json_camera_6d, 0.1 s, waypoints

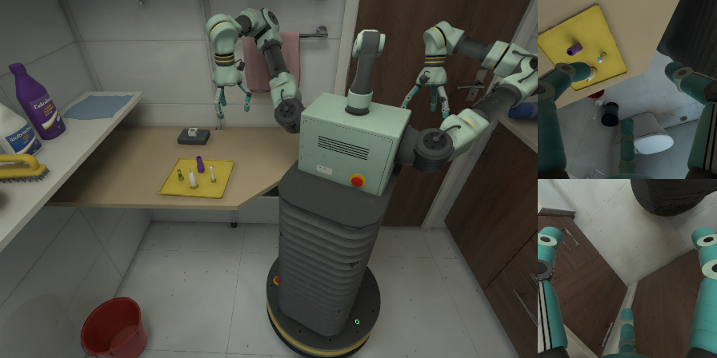R 561 -241 1021, 4 92 39, -29 -36 89, 142, tips 0 -82 147, 71 41 147, -71 41 147. L -132 -244 985, 2 77 64, 100 -3 1, 92, tips 0 54 147, 46 -27 147, -47 -27 147. Base. Camera 768, -2 -77 -64
{"right": {"position": [0.561, -0.241, 1.021], "rotation": [-0.957, 0.149, -0.250, -0.287, -0.358, 0.888], "gripper": 0.142, "thumb": [0.000, -0.082, 0.147], "index": [0.071, 0.041, 0.147], "middle": [-0.071, 0.041, 0.147]}, "left": {"position": [-0.132, -0.244, 0.985], "rotation": [-0.024, -0.638, 0.769, 1.000, -0.030, 0.005], "gripper": 0.092, "thumb": [0.000, 0.054, 0.147], "index": [0.046, -0.027, 0.147], "middle": [-0.047, -0.027, 0.147]}, "base": [0.000, 0.000, 0.000]}

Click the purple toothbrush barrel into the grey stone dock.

{"right": {"position": [0.561, -0.240, 1.020], "rotation": [-0.953, 0.156, -0.259, -0.299, -0.358, 0.885], "gripper": 0.142, "thumb": [0.000, -0.082, 0.147], "index": [0.071, 0.041, 0.147], "middle": [-0.071, 0.041, 0.147]}, "left": {"position": [-0.142, -0.240, 0.996], "rotation": [-0.018, -0.641, 0.767, 1.000, -0.029, -0.001], "gripper": 0.071, "thumb": [0.000, 0.042, 0.147], "index": [0.036, -0.021, 0.147], "middle": [-0.037, -0.022, 0.147]}, "base": [0.001, 0.000, -0.001]}
